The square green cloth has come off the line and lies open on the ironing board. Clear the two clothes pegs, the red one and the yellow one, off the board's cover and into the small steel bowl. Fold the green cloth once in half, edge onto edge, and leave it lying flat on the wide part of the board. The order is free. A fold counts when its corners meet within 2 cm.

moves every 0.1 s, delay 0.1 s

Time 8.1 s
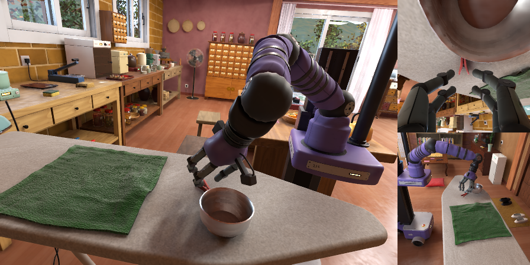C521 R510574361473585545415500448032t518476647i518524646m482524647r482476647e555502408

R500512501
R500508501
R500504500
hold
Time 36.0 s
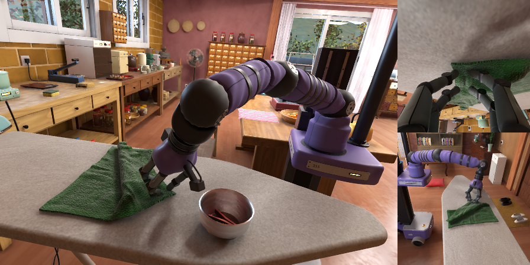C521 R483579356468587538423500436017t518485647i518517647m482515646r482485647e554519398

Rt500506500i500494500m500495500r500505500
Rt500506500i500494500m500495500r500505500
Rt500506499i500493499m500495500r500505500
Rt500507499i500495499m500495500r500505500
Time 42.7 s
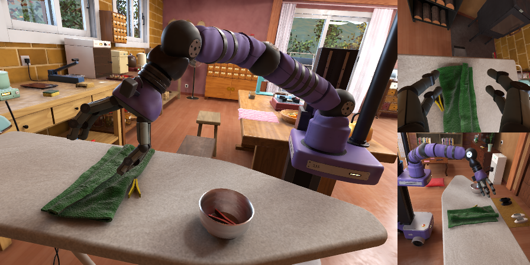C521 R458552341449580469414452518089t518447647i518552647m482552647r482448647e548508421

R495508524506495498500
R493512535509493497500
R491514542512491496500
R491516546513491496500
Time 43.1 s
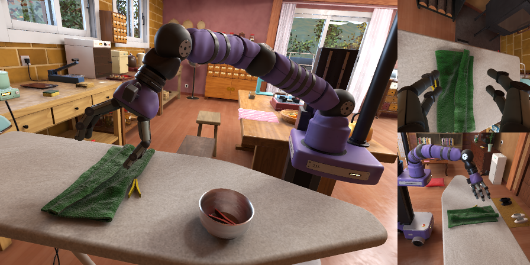C521 R455557355455586475411454502089t518447647i518552647m482553647r482448647e546510426

R491517547513490496500
R491516547513490496500
R491516543512491496500
R492516537511492497500
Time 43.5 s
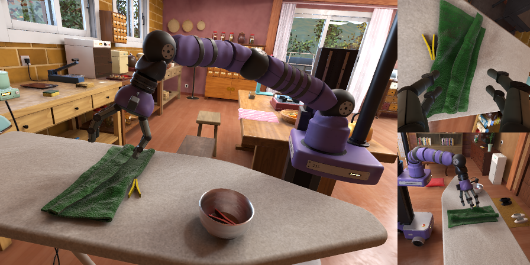C521 R452564374462591484410460483089t518447647i518552647m482553647r482448647e544512431

R495519524507495498500
R496521511503498500500
R489513505500500505500
R482503506497501510500
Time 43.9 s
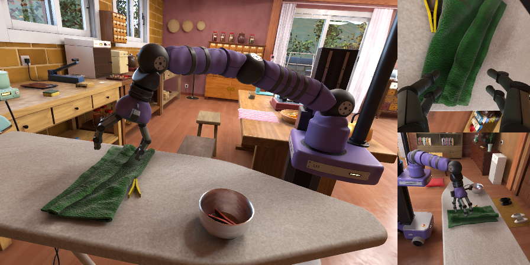C521 R450572383464593490411463474089t518447647i518552647m482553647r482448647e542517434

R478498507496500512500
R475496507496500512500
R475496506497500512500
R477497507497500511500
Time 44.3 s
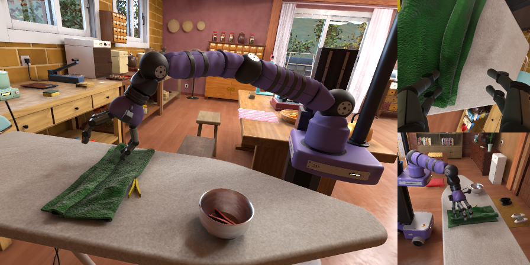C521 R439571386449585485419447477089t518447647i518552647m482553647r482447647e541517439

R480499508497500509500
R484501509498500507500
R490501509499500504500
R495500510
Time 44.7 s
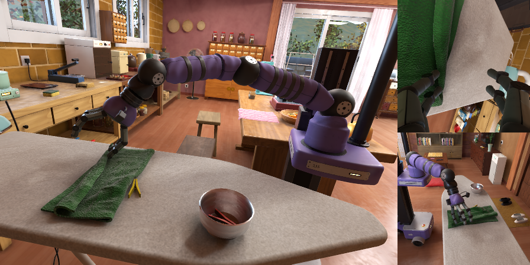C521 R430571390439577482426436479089t518447647i518552647m482553647r482447647e540519443

R497500511r500499499
R499500511
R500499510
R500499510
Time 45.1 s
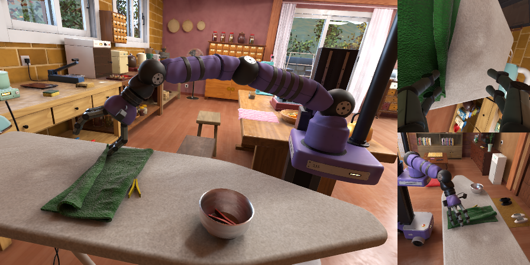C521 R430571394439577482426436479089t518447647i518552647m482553647r482447646e540519445

R500500510
R500500508
R500500505
R500500502
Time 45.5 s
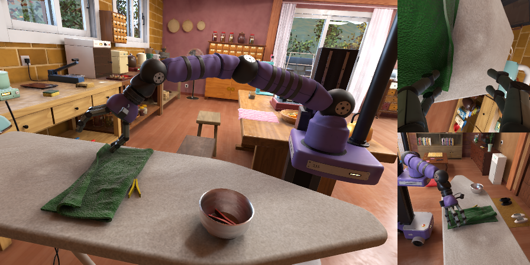C521 R430571398438577482426436479089t518447647i518552647m482553647r482447646e541518449

hold
hold
hold
hold
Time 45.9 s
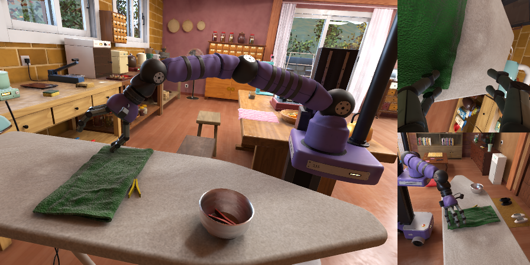C521 R430571398438577482426436479089t518447647i518552647m482553647r482447646e541518449

hold
hold
R500494500
R500487500
R501476501
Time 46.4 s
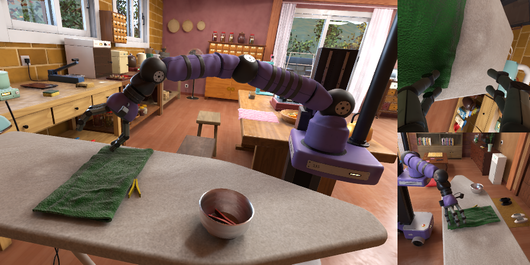C521 R430569398438577483426436479089t518447647i518552647m482553647r482447646e541518449

R504468503
R516468510499504496500
R529475518498509491500
R537484523498511488500
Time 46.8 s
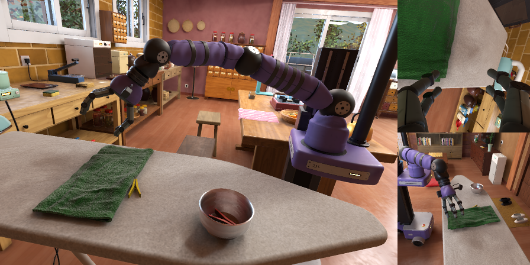C521 R435557401441579484423439483089t518447647i518552647m482553647r482447646e543511451

R541491524499511487500
R541495525499511487500
R541495525498511488500
R538495523498511488500
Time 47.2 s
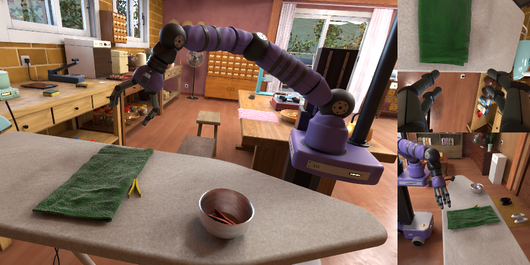C521 R453553412454588491411454498089t518447647i518552647m482553647r482447646e550499461

R532496520499509489500
R522498513500506492500
R514499508500504495500
R507499504
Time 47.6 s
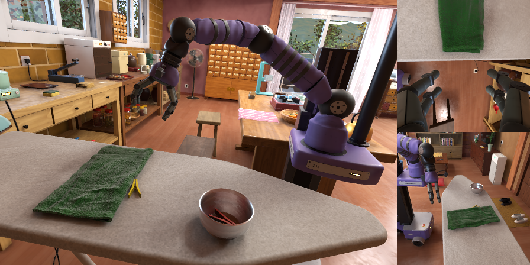C521 R465552419465594495407466510089t518447647i518552647m482553647r482447646e556492469

hold
hold
hold
R497502496500499501500
R492505490500497502500
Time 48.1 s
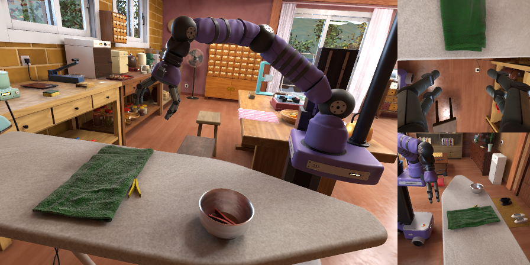C521 R466552420466594495406467511089t518447647i518553647m482553647r482447646e556492469

R485509482501493503500
R479513474502491504500
R474517468502489505500
R472518465502487506500
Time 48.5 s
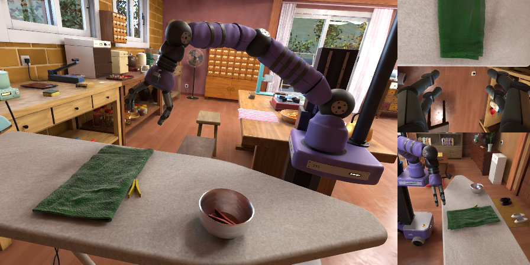C521 R460556412463593493407463502089t518447647i518553647m482553647r482447646e552496464

R471518465503487506500
R472518466503488506500
R477517472502490505500
R483514480501492504500
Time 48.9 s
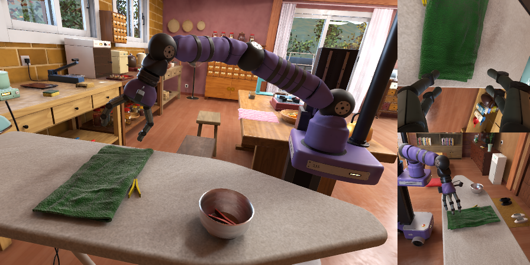C521 R447564397458590489412456482089t518447647i518553647m482553647r482447646e544509449

R488513488
R491513494
R494512497500500501500
R497510499
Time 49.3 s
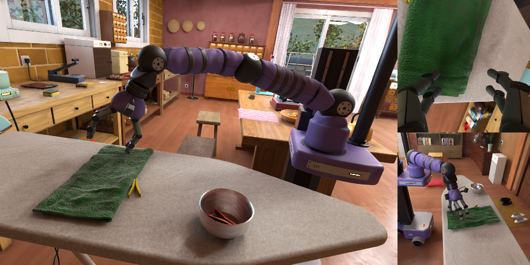C521 R441570390456589487415454476089t518447647i518553647m482553647r482447646e541517440

R501506500
R504501501
R507499502
R508500502
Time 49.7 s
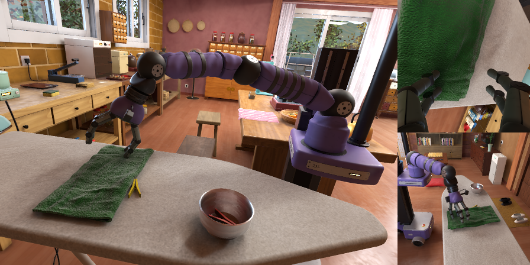C521 R441573390455588487415453475089t518447647i518553647m482553647r482447646e541517442

R508500502
R508499502
R508499502
R508500502
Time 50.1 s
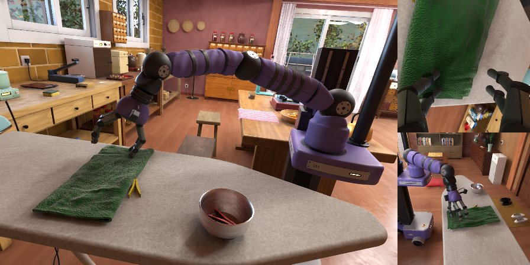C521 R444573391455588487415453475089t518447647i518553647m482553647r482447646e542515446

R508500502
R508500502
R507500502
R507500501
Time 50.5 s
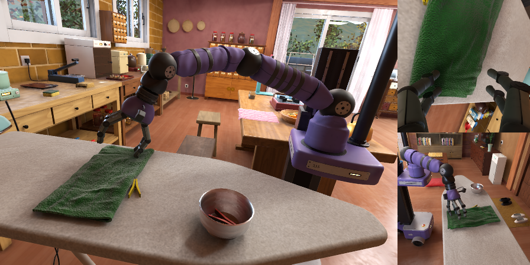C521 R448573392455588487415453475089t518447647i518553647m482553647r482447646e543511450

R507499501
R507499502
hold
hold
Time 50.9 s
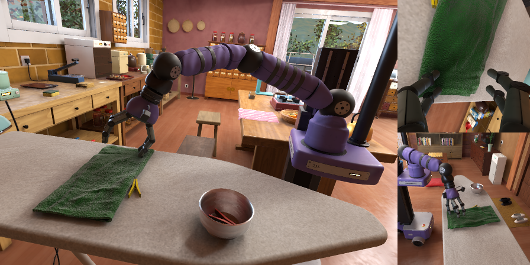C521 R451573392455588487415453475089t518447647i518553647m482553647r482447646e544509452

hold
R500495500
R500487500
R501475499
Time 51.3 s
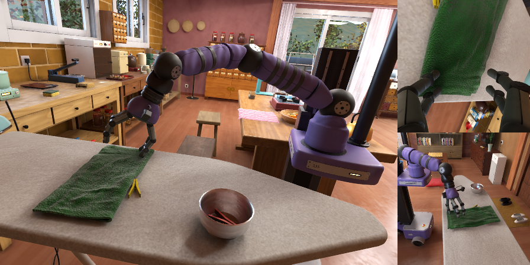C521 R451572392455588487415453475089t518447647i518553647m482553647r482447646e544509453

R504467497500500499500
R514470488501502493500
R525478479501505487500
R529487474501506485500
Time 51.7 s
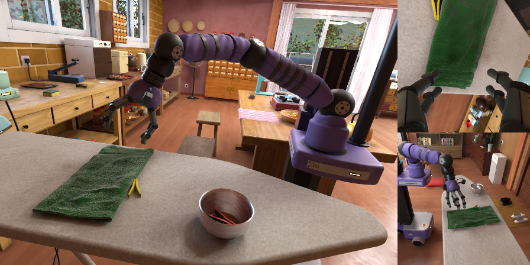C521 R456559389461591488412459477089t518447647i518553647m482553647r482447646e546504446

R528493477501506486500
R520498483501505489500
R512499490500503493500
R506500496
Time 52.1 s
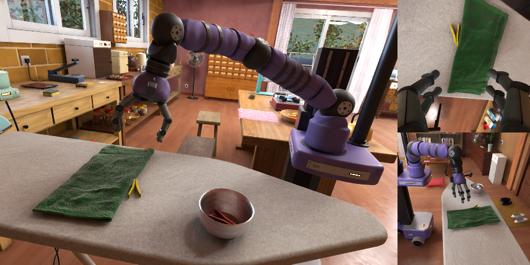C521 R466557380477597491404475484089t518447647i518553647m482553647r482447646e546505436

hold
hold
hold
R497500500502498501500
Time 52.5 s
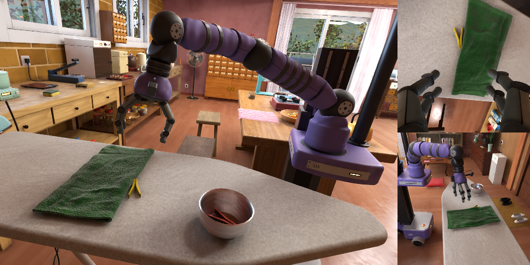C521 R467557379479597491404478485089t518447647i518553647m482553647r482447646e546505435

R494502500504495502500
R489505499507490505500
R484506499511486508500
R482507498513483509500
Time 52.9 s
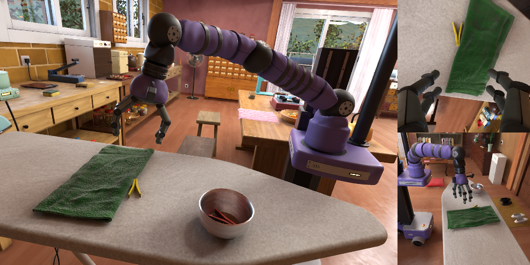C521 R464558379474597497407475472089t518447647i518553647m482553647r482447646e546507432

R480508497514481510500
R479508499515480510500
R479509499515480510500
R479508498514481511500
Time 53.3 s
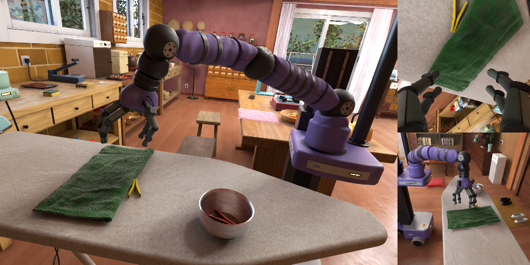C521 R454562379460591508424472441089t518447647i518553647m482553647r482447646e546511424

R479508499514481511500
R479509498514480510500
R479509499515480510500
R479509499515481511500
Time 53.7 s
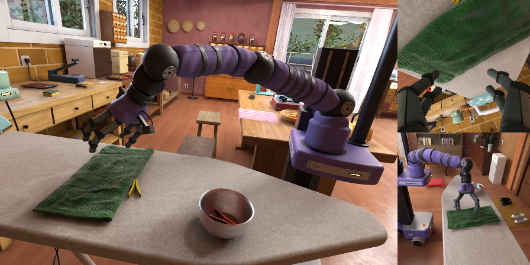C521 R444566379444582513450478416089t518447647i518553647m482553647r482447646e545514422

R479508500514481511500
R480509500513481510500
R482508500512482509500
R485509500509487506500
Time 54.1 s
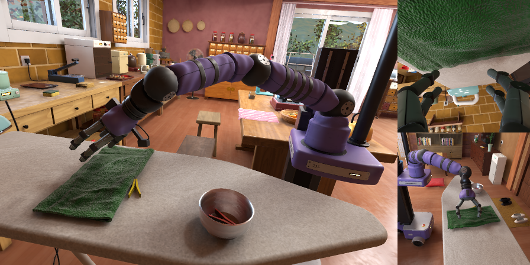C521 R435569378428569510479493402089t518447647i518553647m482553647r482447646e544517424

R487510501506492504500
R489512500
R492514501
R495513501500500501500
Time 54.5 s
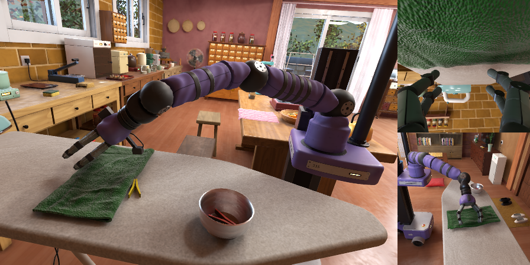C521 R429574378424565508490500401089t518447647i518553647m482553647r482447646e543521424

R498510501
R501505502
R501502504
R501500507
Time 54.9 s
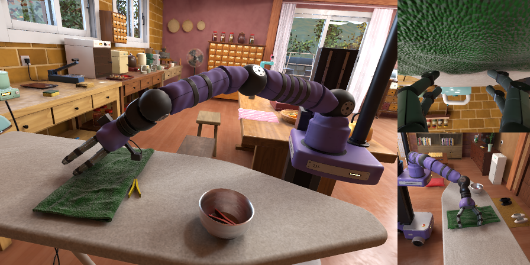C521 R428578379424564508490500400090t518447647i518553647m482553647r482447646e542524423

R501500507
R501500508
R502500506
R503500505
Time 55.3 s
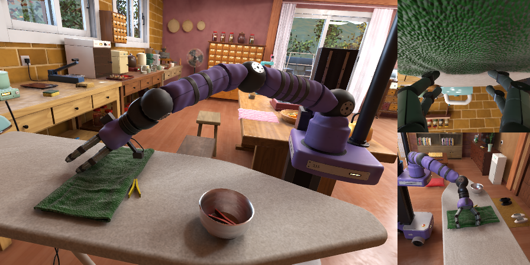C521 R429578382424564508490500400090t518448647i518554646m482553647r482447646e542522427

R504500504
R502499503
hold
R500500500t500499499
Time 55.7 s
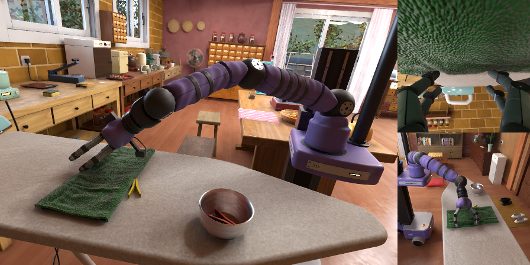C521 R430578383424564508490500401090t518447647i518554646m482553647r482447646e542520429

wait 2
R501495500t500499500
R503488499t500503500i500496500m500498499r500504500
R508479497500500499500t500509500i500491500m500492499r500510500
R514474493500500498500t500512501i500488500m500488500r500513501
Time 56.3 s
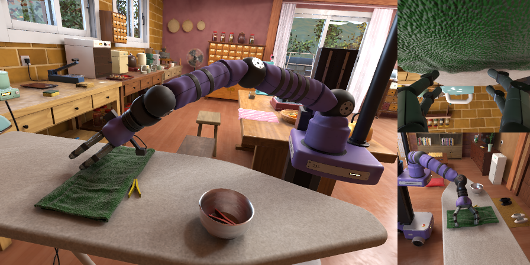C521 R430575383424564508490500401090t518447646i518553646m482552647r482447646e542519429

R525480485500500495500t500510500i500488500m500487500r500513500
R535491476499500492500t500506500i500488500m500487500r500512500
R539497472499500491500t500504500i500495500m500495500r500505500
R539499472499500490500t500504500i500495500m500495500r500505500
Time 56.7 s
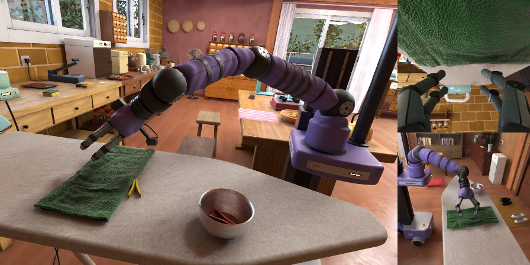C521 R441568377428569507490500400064t518459646i518539646m482538646r482462646e545510429

R539499472499500490500t500504500i500496500m500497500
R539499473499500491500t500505500
R535499476500500492500t500503500i500496500m500496500r500504500e507491487
R530499479500500492500t500509498i500486497m500486497r500514497
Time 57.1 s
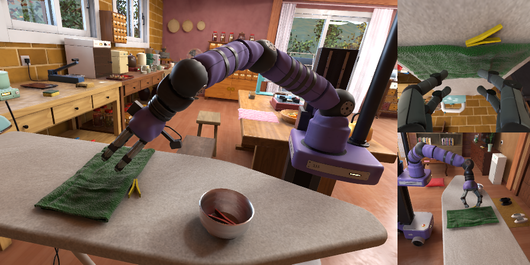C521 R459568364439579506490500400054t518464646i518534647m482534646r482466646e547506426

R521500485499500494500t500502500i500497500m500497500r500503500
R512500491499500497500i500503501m500503501r500497501
R505500497t500497501
R502499499
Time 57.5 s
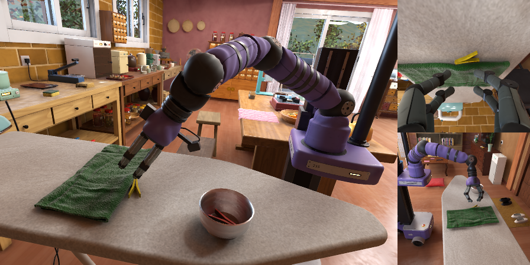C521 R469568357446584505490500400046t518468646i518530647m482530646r482470646e549504422

Ri500502500m500502500r500498500
hold
R499501500
R497506501
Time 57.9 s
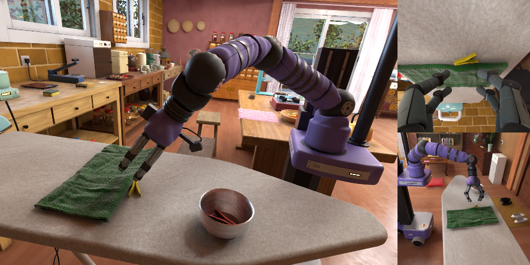C521 R469568357446584505490500400050t518467646i518533647m482533647r482467647e549504422

R496511501
R496514501
R498515501
R499513501
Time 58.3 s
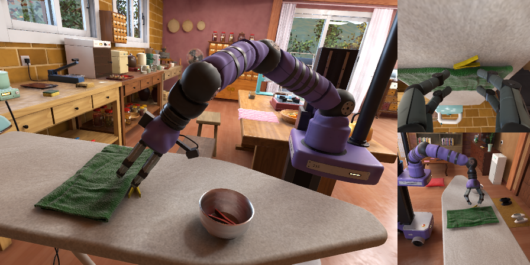C521 R468573357446584505490500401050t518467646i518533647m482533647r482467647e548506422

R499511501
R500510500
R501509500
R503505501
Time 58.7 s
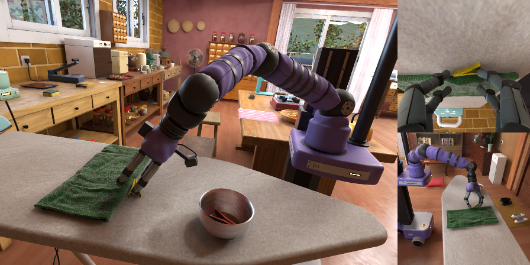C521 R467578357446584505490500400050t518467646i518533647m482533647r482467647e547509422

R505501504
R508499506
R510499507
R511499507
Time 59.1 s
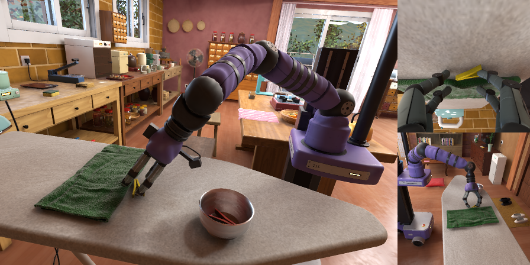C521 R470579359446584505490500400050t518467646i518533647m482533647r482467647e547507424

R510499508
R510500509
R509500509
R507500508
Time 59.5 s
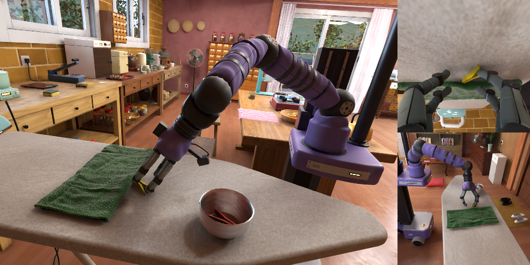C521 R475578363445584505490500400050t518467646i518533647m482533647r482467647e548503428

R505500506
hold
hold
hold
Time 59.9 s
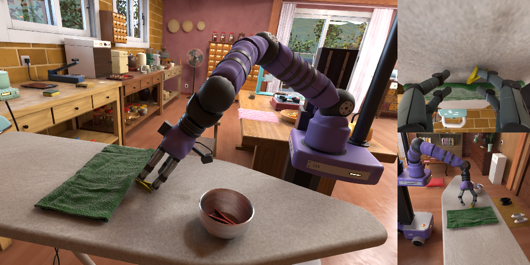C521 R476578365445584505490500400050t518467646i518533647m482533647r482467647e549501431

hold
hold
R500493500
R500486500t500502500i500497500m500497500r500503500
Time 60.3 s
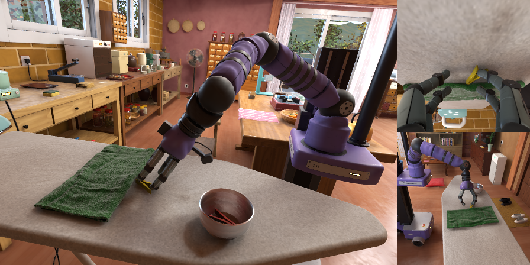C521 R476577365446584505490500400050t518467646i518533647m482533647r482467647e549500431

R498482500500502499500t500505500i500495500m500495500r500505500
R496483499500506498500i500495500m500495500r500505500
R492487496499513498500t500505500i500494500m500495500r500505500
R489490494499520497500t500504500i500495500m500495500r500505500
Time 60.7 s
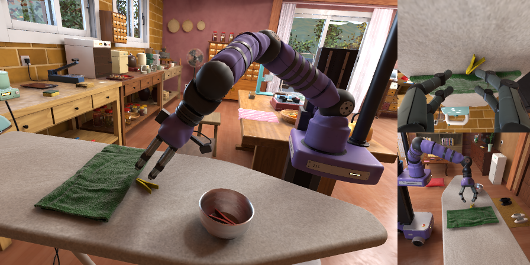C521 R475571364448585508483500401041t518472646i518529647m482529647r482471647e550499429

R487494493499522496500t500502500i500496499m500496499r500504499
R488495493499520496500t500508498i500488497m500488497r500512497
R492496495499515497500t500501500i500497499m500497499r500503499
R495497498500510499500t500507498i500490497m500490497r500510497
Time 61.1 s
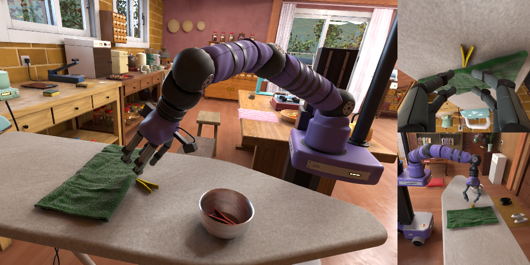C521 R470568362458588521454500411027t518478646i518520645m482521645r482480645e550509414

R497498500t500498501i500505501m500504501r500495501
R499499500500501500500t500498501m500505502r500495502
hold
Ri500503501m500503501
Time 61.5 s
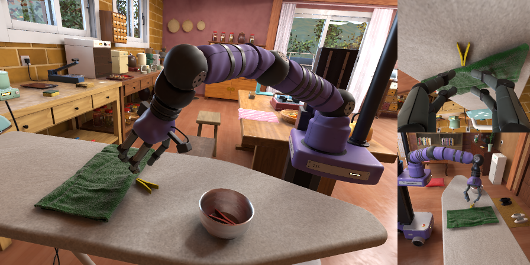C521 R469568362460588524449500414029t518477646i518522646m482522646r482478646e551513408

Rr500499500
R500501500501499502500
R501503500502499503500
R502507500503498506500
